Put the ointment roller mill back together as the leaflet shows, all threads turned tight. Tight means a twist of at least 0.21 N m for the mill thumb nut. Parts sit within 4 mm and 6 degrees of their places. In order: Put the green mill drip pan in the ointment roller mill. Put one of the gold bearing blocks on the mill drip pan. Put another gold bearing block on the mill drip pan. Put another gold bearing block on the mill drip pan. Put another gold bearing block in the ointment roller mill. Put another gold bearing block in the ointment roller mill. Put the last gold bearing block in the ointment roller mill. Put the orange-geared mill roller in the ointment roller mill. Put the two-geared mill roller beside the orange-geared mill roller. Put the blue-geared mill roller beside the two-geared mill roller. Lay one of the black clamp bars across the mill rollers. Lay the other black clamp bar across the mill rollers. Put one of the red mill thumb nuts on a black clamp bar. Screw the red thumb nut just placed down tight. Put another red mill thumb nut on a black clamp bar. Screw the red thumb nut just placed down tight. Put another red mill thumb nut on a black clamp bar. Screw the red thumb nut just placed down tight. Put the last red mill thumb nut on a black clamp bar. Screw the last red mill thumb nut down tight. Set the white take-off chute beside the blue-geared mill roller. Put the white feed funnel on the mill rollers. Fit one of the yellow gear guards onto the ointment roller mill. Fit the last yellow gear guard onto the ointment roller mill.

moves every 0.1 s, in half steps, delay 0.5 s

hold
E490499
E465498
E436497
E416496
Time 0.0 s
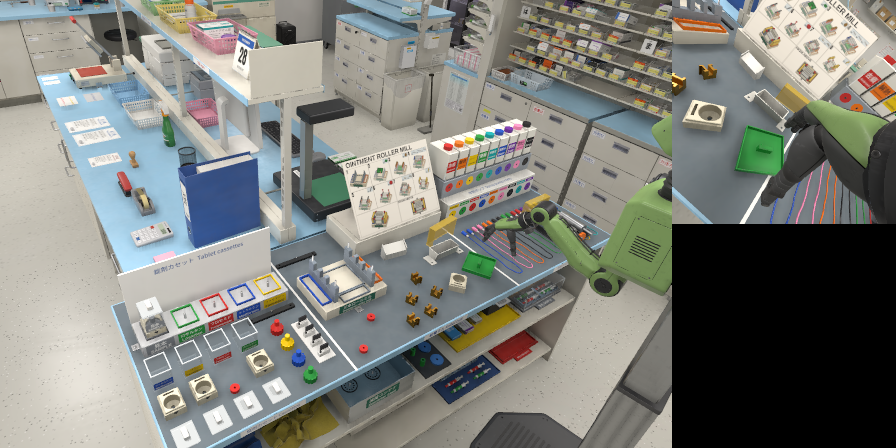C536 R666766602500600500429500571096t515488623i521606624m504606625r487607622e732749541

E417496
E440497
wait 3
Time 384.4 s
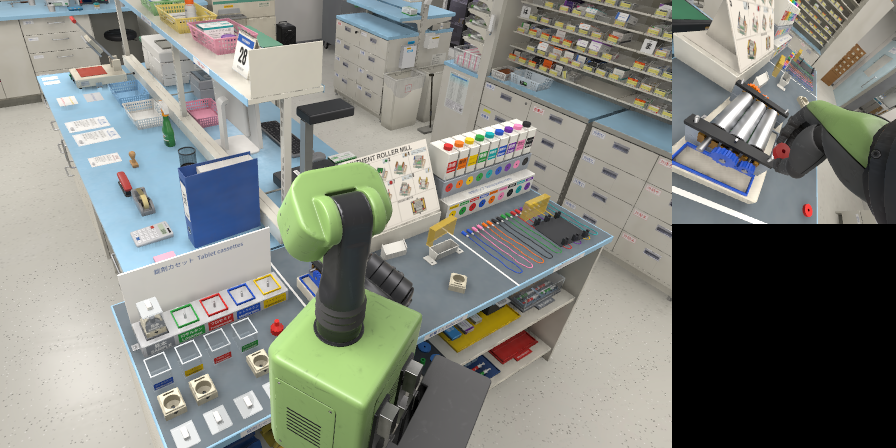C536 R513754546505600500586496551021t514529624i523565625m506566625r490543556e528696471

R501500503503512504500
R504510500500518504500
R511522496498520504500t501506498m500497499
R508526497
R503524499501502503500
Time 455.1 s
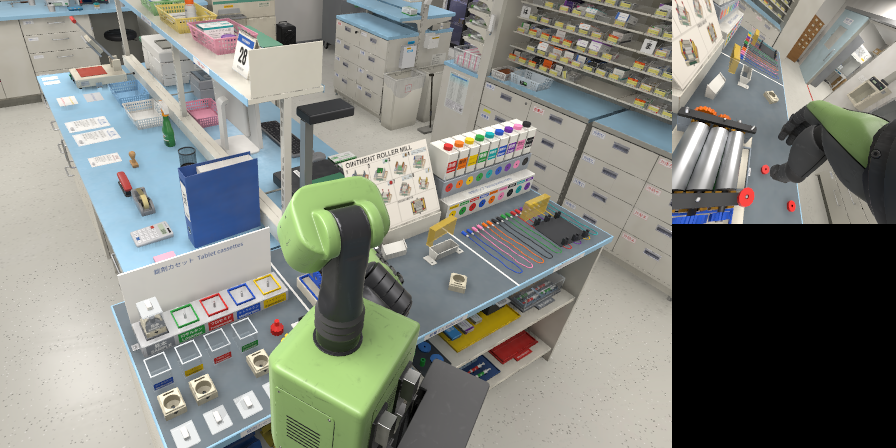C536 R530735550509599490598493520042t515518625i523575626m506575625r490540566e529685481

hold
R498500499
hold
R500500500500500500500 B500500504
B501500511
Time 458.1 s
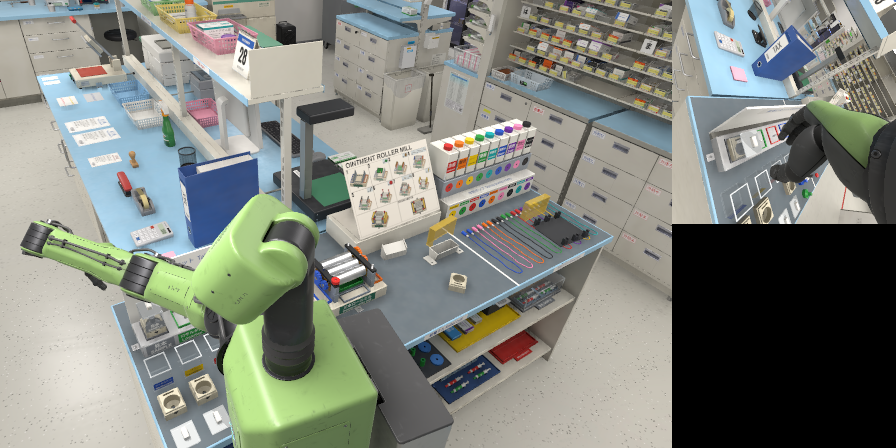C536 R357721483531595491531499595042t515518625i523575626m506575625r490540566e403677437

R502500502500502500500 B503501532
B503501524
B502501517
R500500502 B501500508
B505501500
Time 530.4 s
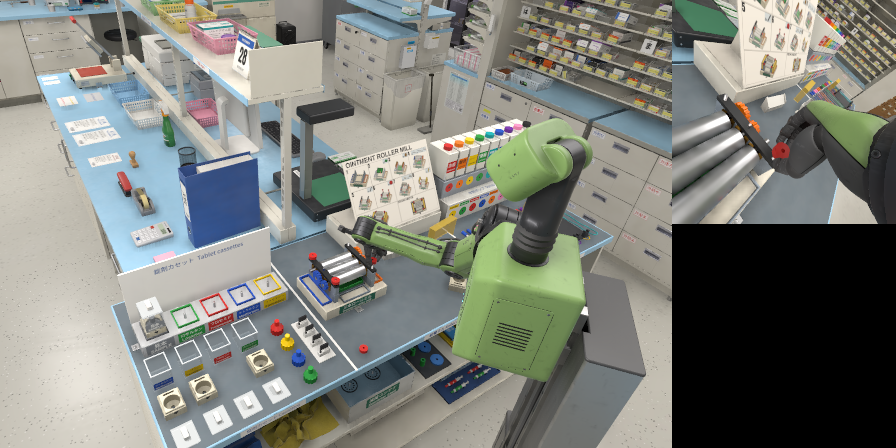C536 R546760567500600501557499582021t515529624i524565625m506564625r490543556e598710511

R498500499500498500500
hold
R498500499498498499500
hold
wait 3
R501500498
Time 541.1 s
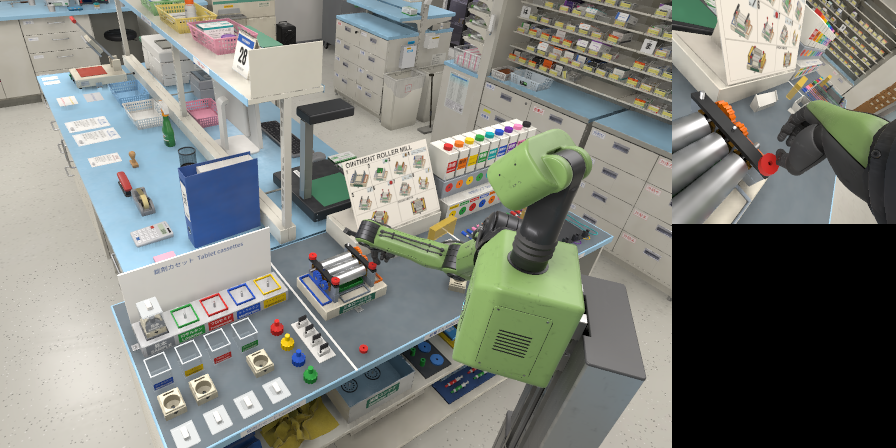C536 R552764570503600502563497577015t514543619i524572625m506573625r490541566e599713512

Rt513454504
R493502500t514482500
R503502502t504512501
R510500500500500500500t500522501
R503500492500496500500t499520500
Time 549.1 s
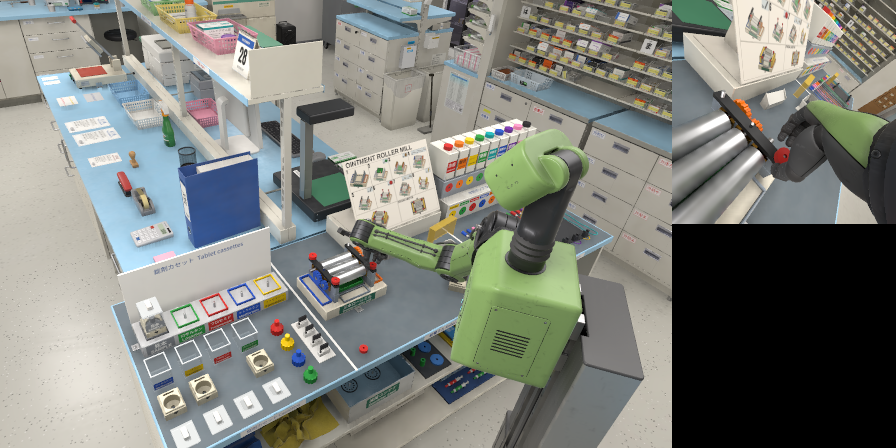C536 R546765571500600500562500578039t515519624i524572625m506572625r490540566e594713512

R526500462t492503499
R506502456500498500500t490497500
R486504462498498503500t491491501
R469504479496498505500t494487502
R460504497495498506500t499486502
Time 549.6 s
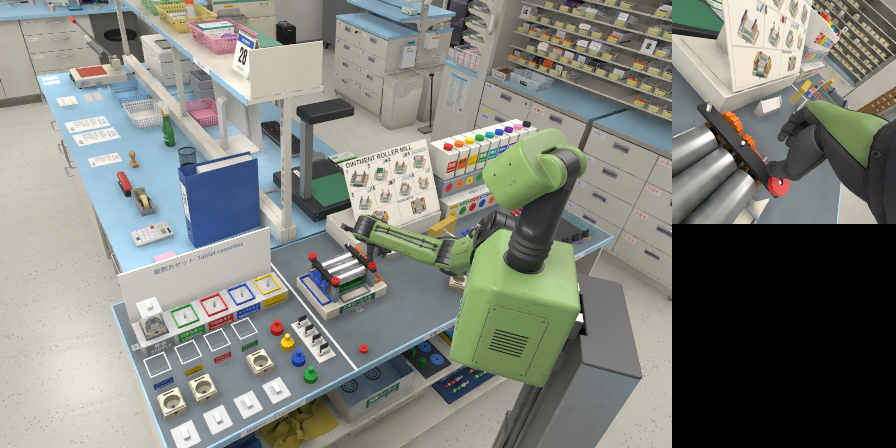C536 R552765576505600502563495577034t522524624i524572625m506572625r490540566e596711514

R464502518496498505500t503487502
R476500532499500504500t508493502
R498500536502502501500t510499501
R519500532502502497500t508504501
R532498514502502494500t505506500
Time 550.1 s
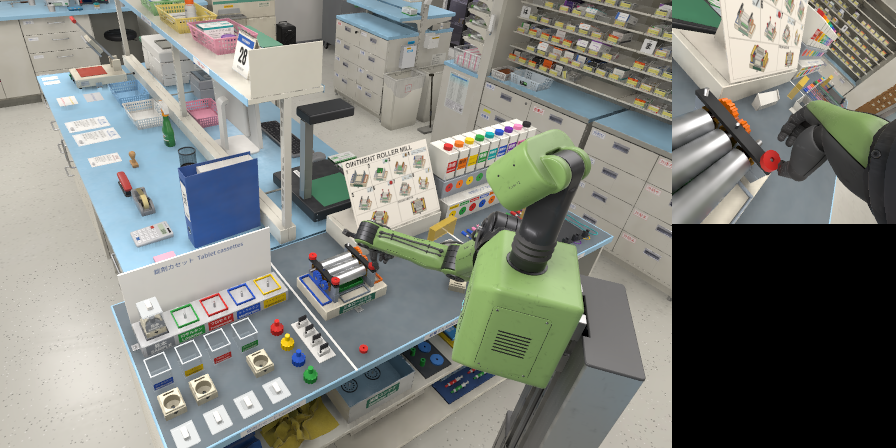C536 R550765569502600501562498578035t505522623i524572625m506572625r490540566e598714511

R537498498503502492500t502509500
R534500478505502494500t498511499
R527500465t493510499
R510502457498498499500t490505499
R492504458496496502500t487496501
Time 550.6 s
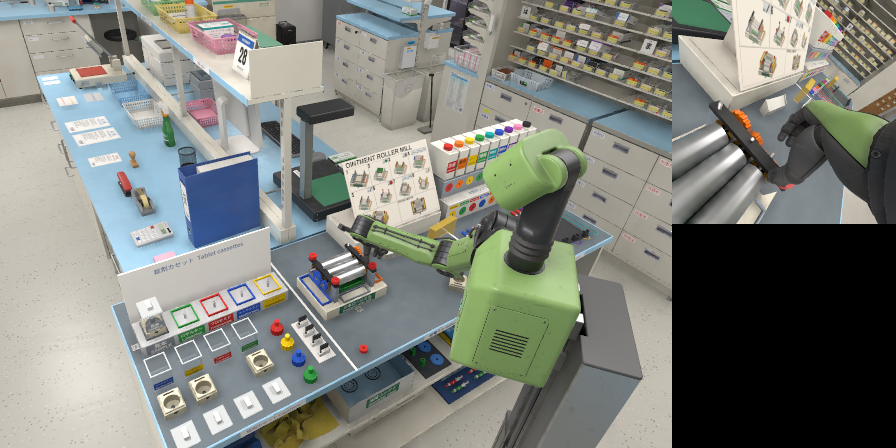C536 R549765576502600501562498578046t517511625i524572625m506572625r490540566e594712513

R476506472496498505500t486487502
R464508485495496506500t483480504
R464506485495492504500t486473505
R470504477494488501500t490465506
R476502472496482499500t494457507
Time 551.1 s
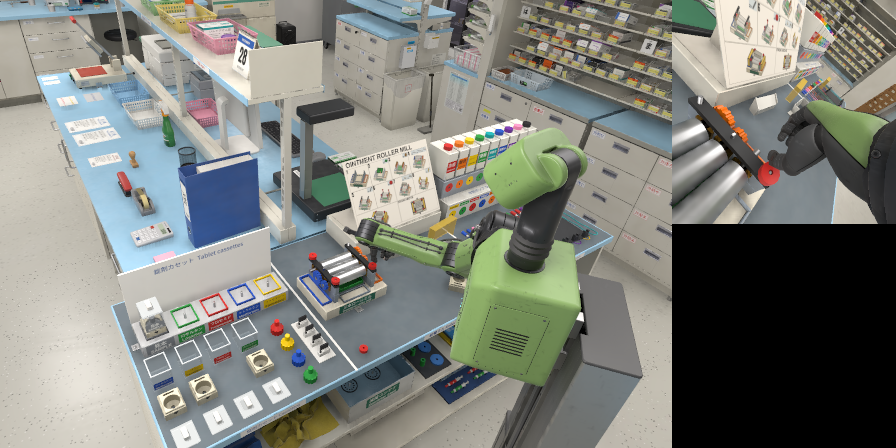C536 R553764571504600503563495577020t526537621i524572625m506572625r490540566e600712513

R479500471495476496500t496450507
R480498470495476494500t497443507
R480498470495478494500t502466511i500496500m500496500
R477500467498486496500t507482509i500488500m500488500
R477504470500494500500t512491507m500488500
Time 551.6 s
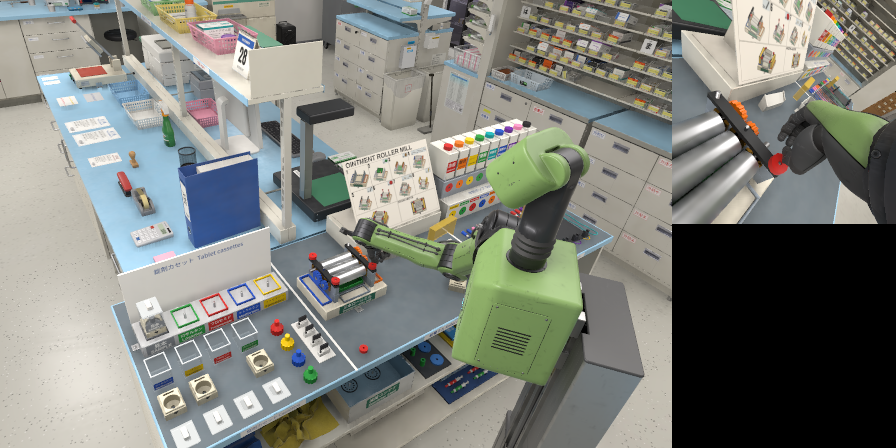C536 R549765570503600499557499582008t510550615i524572625m506572625r490540566e597713512

Rt513491505m500494500
R489514494t512493504m500498500
Rt508499501i499493498m500493497r500500499
Rt505502499r500500498
R499516502499502502500m500493497
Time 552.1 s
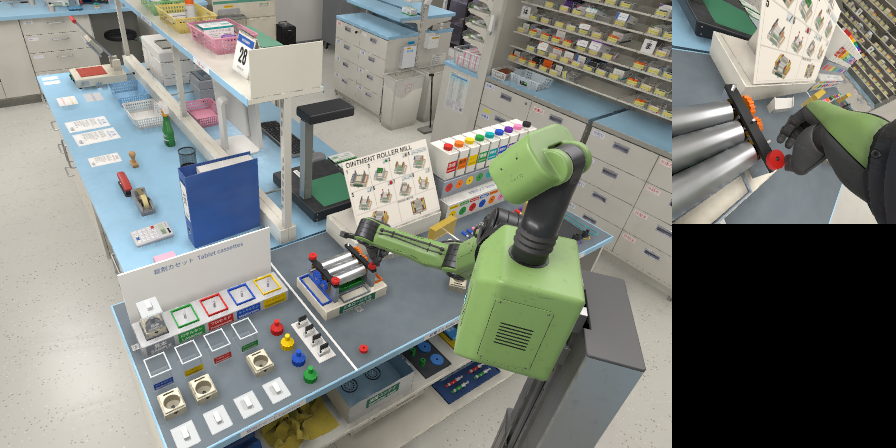C536 R547763567507600497544500590008t503541621i524563625m506563626r490540566e598714511

Ri499497499r500500498
R501516498500508503500
R503516500501516506500
R501516498504524508500
R501514498504528511500
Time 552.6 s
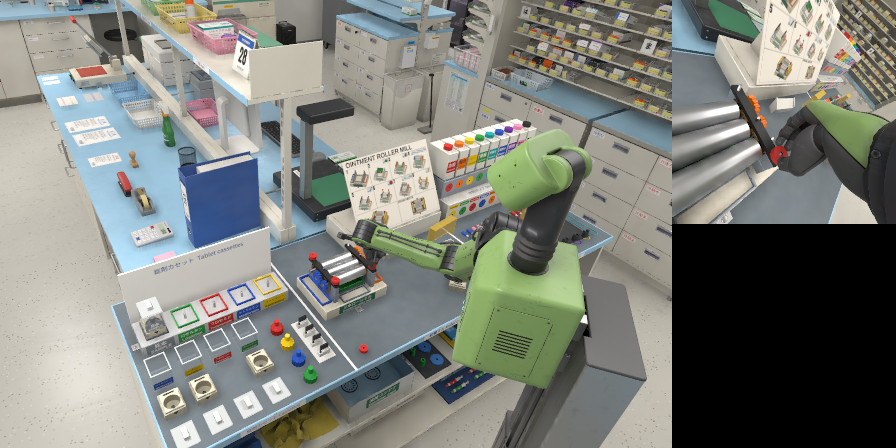C536 R546763567507600497544499590014t509534623i524562625m506564626r490540564e597714511

R502514497506532509500
R502516497504534508500
R502516497501536506500
R502516497500536503500
R501516498497536500500
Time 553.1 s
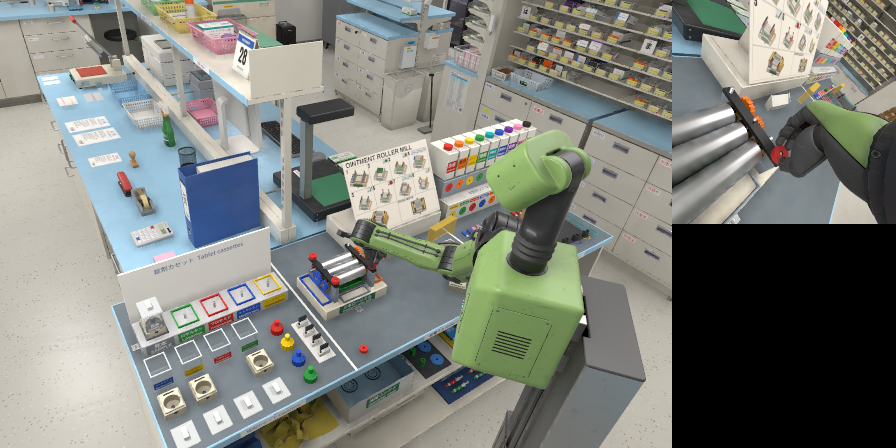C536 R546763567501600500558500582014t508535622i524562625m506565626r490540563e596714511

R500516500494536498500
R500516500492534497500t508502501i499497500r500501499
R501516498494534495500t508503500i499497499m500492497
R500516497495536496500t509504500m500491497r500501498
R501516496498536496500t509506499i499496498
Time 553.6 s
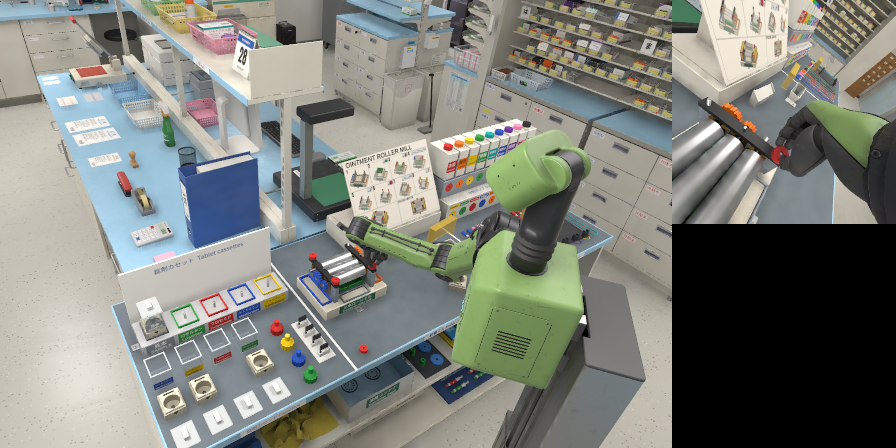C536 R546763567497600502578501563011t508537622i524561625m506566626r490540563e592713511

R499516494504536498500
R500516493507536498500t510508499i499496499m499490497r500500499
R500516493510534500500t510509498
R499516492513532500500t510510497i498496499m499489496r500500499
R498518493510528500500
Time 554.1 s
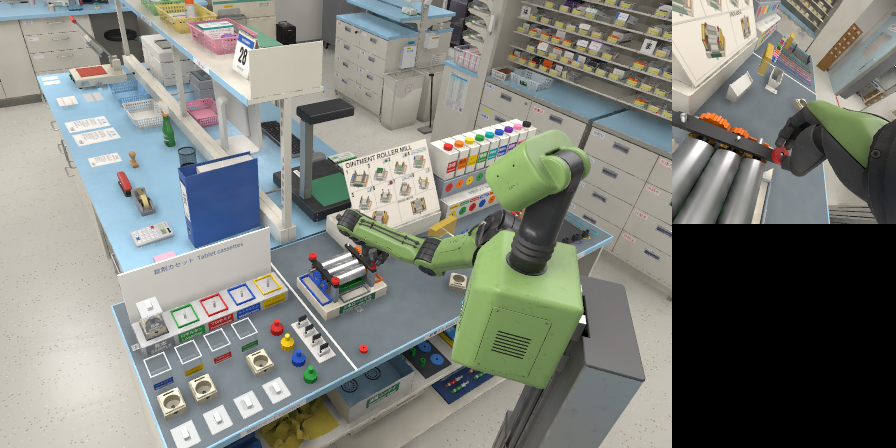C536 R546763567500600498594501533009t506538621i524559624m507565626r490541561e579709513

R498518496507524500500t511512497i498496499m499489496r500500499
hold
R498518496503506500500t512514496i499494498r500500499
Rt512515495m499488495
hold
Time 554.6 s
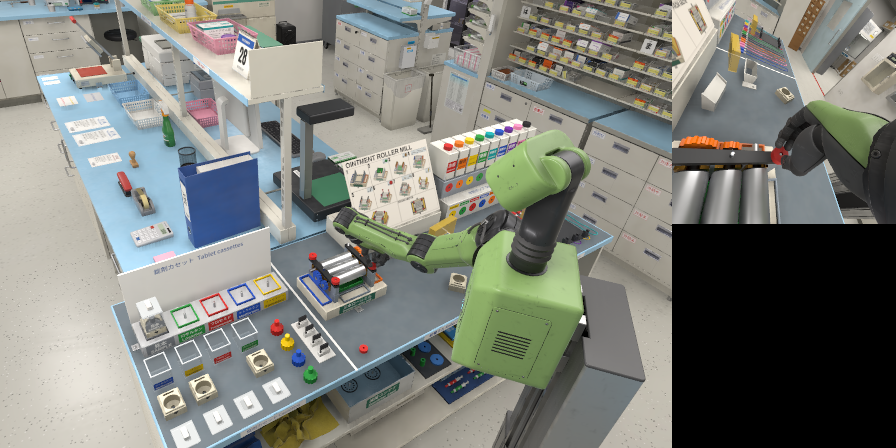C536 R547763567500600507600499506007t505538621i524558624m507563625r490541560e574707513

R498504503500500500500t512517494i498493497m499487494r500501499
hold
R498504503t512519493i498492497m499486494r500501498
hold
R499502502500500500500t513521492i498491497m500485494
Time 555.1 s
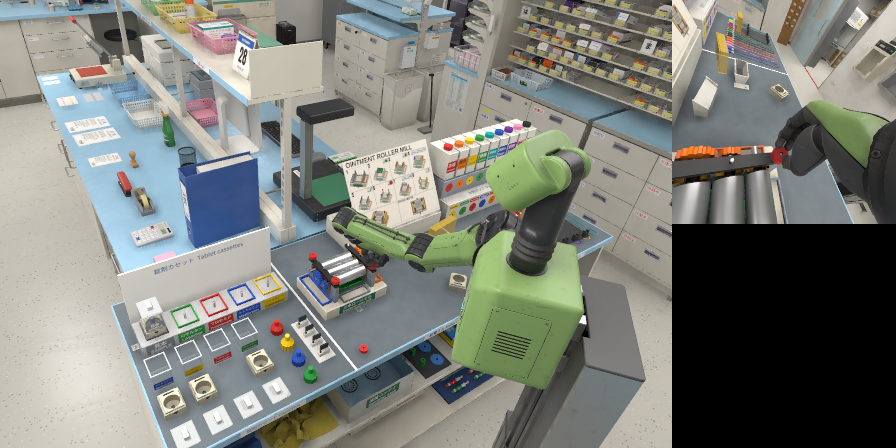C536 R547763567500599510600500500007t505539621i524558624m506563625r490541559e574707513

hold
Rt513523490i498490496m499484493r500500499
hold
R499500502500500500500
hold
hold
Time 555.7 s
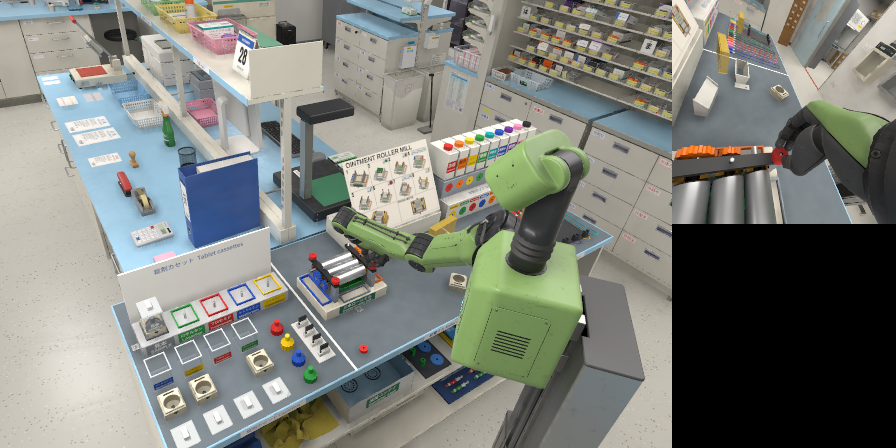C536 R547763567501600509600499501007t505539621i523557624m507563625r490543557e574707513

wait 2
Rt512521491i498492496m500487494
Rt511507497i499500499m500495497r500499503
Rt510490502i500511501m500505500r500499505
Rt509483503i501515502m500510501r500496507
Rt510482503i501514502m500511501r500498507
Rt505485502r500499505
Rt502495501i500502500m500502500r500501503
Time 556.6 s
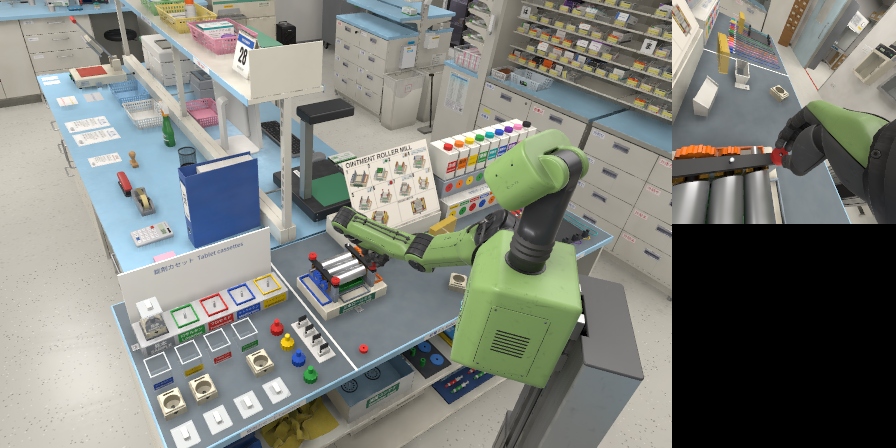C536 R547763567501600509600499501006t505539622i523557624m506562625r490543556e574707513

R500500497t499500500
hold
hold
Rt500501500
hold
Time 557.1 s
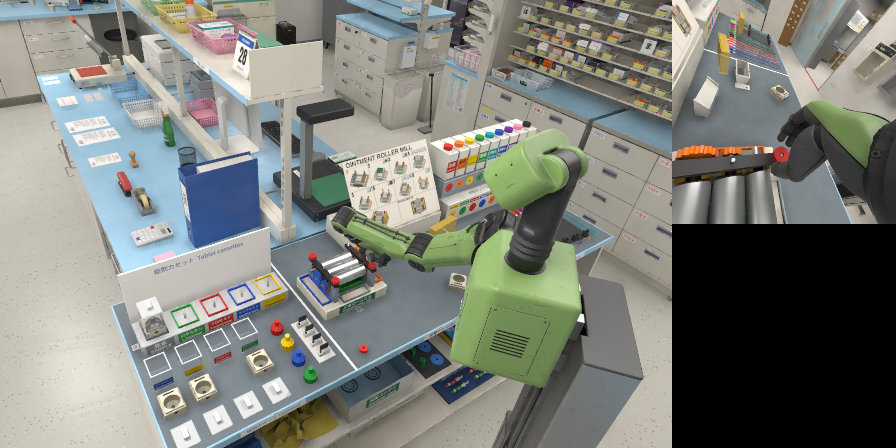C536 R547763568501600509600499501039t516519625i524573626m506573625r490540565e574707513

hold
R500508497497496500500
R498516496494486501500
R498512499490476500500
R499504502487470500500
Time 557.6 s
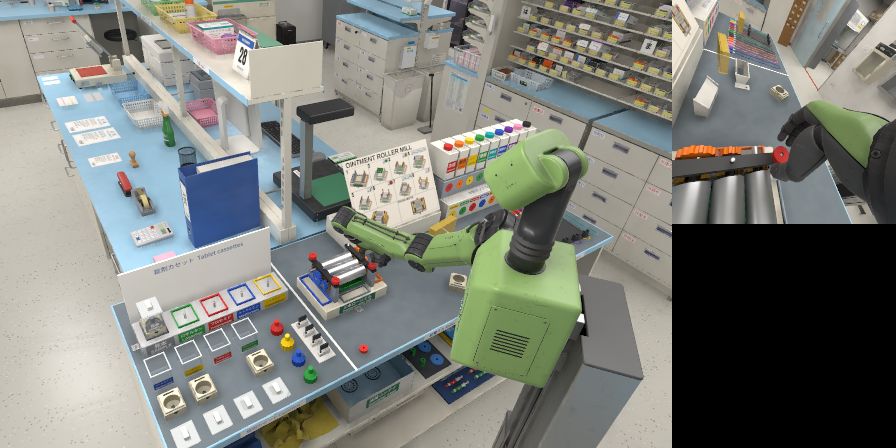C536 R547763567501600509600499501037t515521624i524573626m506573625r490540566e574707513

R500500503488466499500
R502500501490464500500
R500500500496464502500
R498500499500464503500
R501500498503464502500
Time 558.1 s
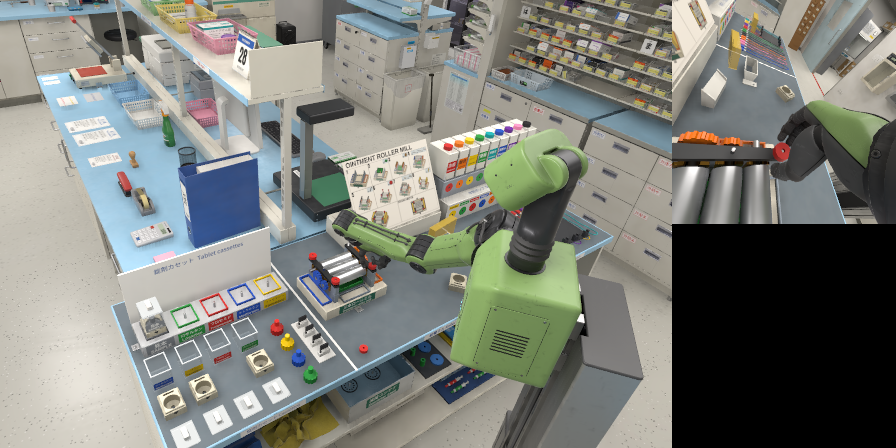C536 R546765567500600502599500516037t515521625i524573626m506573625r490540566e576708513

R501500498505462504500
R501500498505464504500
R500500497506464502500
R498500499503464500500
R498500499500464497500
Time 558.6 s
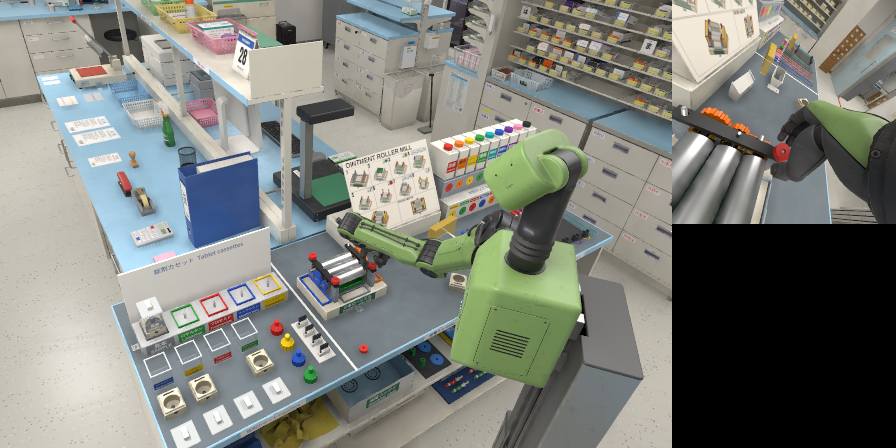C536 R546765567499600499588502548037t515521625i524573626m506573625r490540566e585712511

R497500500496464492500
R497500500494466491500
R497500500493468490500
R497500500494470491500
R497500500496482495500
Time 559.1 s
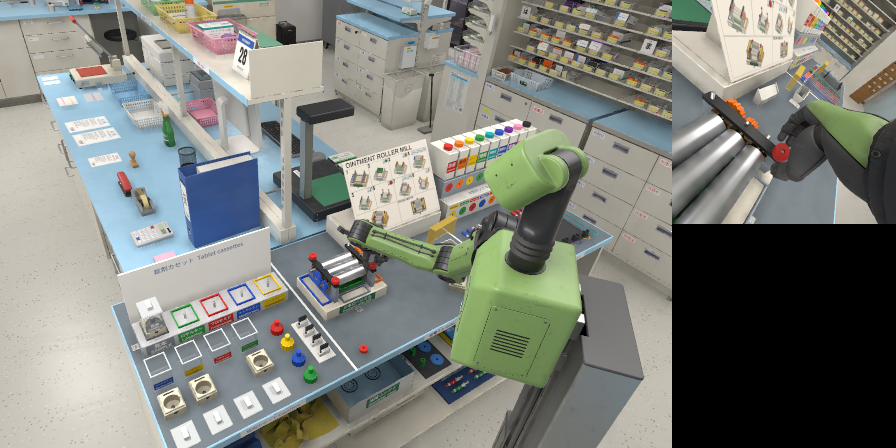C536 R547765567498600501567500574037t515521625i524573626m506573625r490540566e595714510

hold
R500500500500500500500
Rt500504500i500495500m500495500
Rt500512500i500487500m500488500
Rt500512500i500487500m500488500
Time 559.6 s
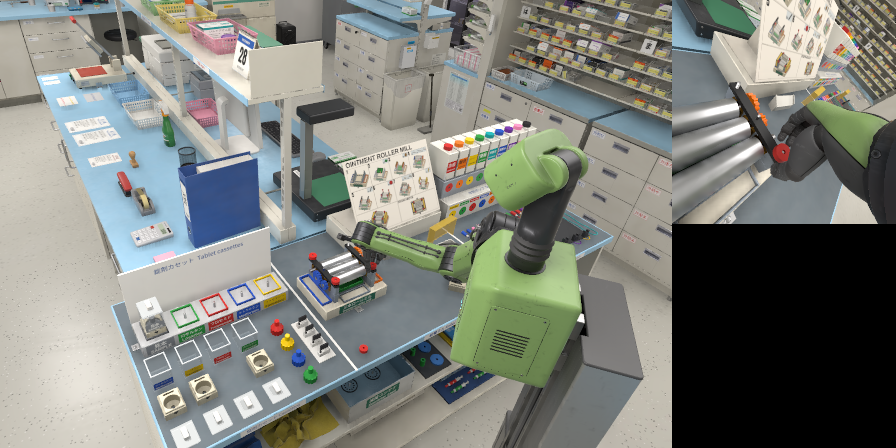C536 R546765567506600497545500589037t515521625i524573626m506573625r490540566e598714511

Rt500504500i500498500m500498500
Rt501509497i499497498m500497498r500500499
Rt502521492i498492496m500492495r500500497
Rt503530487i497485494m499486493
R500500500t503529488r500500497
Rt503529488i498485495m499485494r500500497
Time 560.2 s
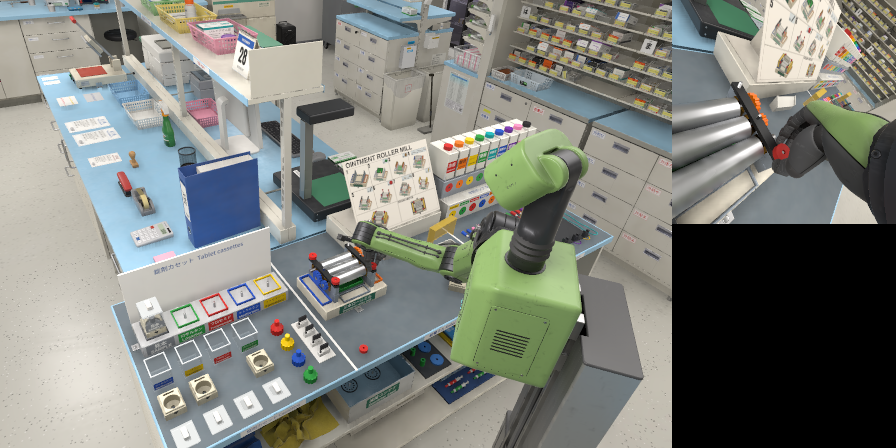C536 R546765567507600497545500589021t515528625i524563626m506564626r490540566e598714511

Rt502529489
Rt501526491i498486496m500487495r500500497
R501498498502506501500t500520493i498489497m500490496r500500497
R501498498502514504500i498490497
R501500498504524508500t501522492i499489496r500501497
